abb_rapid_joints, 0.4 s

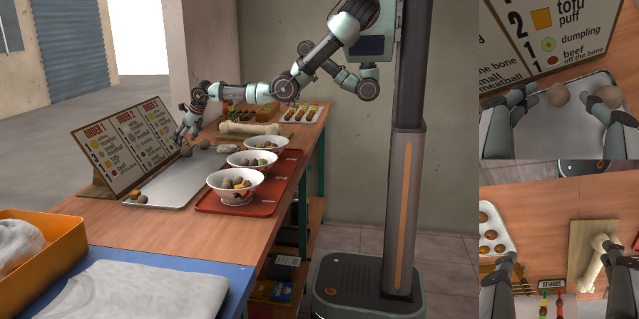R joints -11 -4 140 -4 -115 -91, 363 -232 997, 24 0 -97, 3 100 0, 126, tips 0 -75 146, 12 74 147, -12 74 147. L joints 39 -2 52 9 -63 67, 723 174 916, 47 -18 -87, -37 -93 0, 61, tips 0 40 145, 12 -39 146, -12 -39 147. Torso joints 821. Base. Camera 7 1610 1380, 31 -89 -33, -95 -31 -5
T_ROB_R: MoveAbsJ [-10.9,-3.6,139.7,-3.7,-114.6,-91.4], vmax, fine, tool0;
T_ROB_R: g_MoveTo 126.1;
T_ROB_R: Set_thumb [0.0,-74.9,145.6];
T_ROB_R: Set_index [11.5,73.6,146.7];
T_ROB_R: Set_middle [-11.5,73.6,146.7];
T_ROB_L: MoveAbsJ [39.1,-2.2,52.4,9.4,-63.3,67.2], vmax, fine, tool0;
T_ROB_L: g_MoveTo 61.5;
T_ROB_L: Set_thumb [0.0,39.9,145.3];
T_ROB_L: Set_index [11.5,-38.7,146.3];
T_ROB_L: Set_middle [-11.5,-38.7,146.9];
Set_torso [821.2];
Set_base [0.0,0.0,0.0];

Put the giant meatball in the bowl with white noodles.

T_ROB_L: MoveAbsJ [40.4,-2.1,45.1,10.2,-57.3,65.9], vmax, fine, tool0;
T_ROB_L: g_MoveTo 59.8;
T_ROB_L: Set_thumb [0.0,38.0,145.3];
T_ROB_L: Set_index [11.5,-36.9,146.4];
T_ROB_L: Set_middle [-11.5,-36.9,146.9];
Set_base [0.1,0.0,0.0];
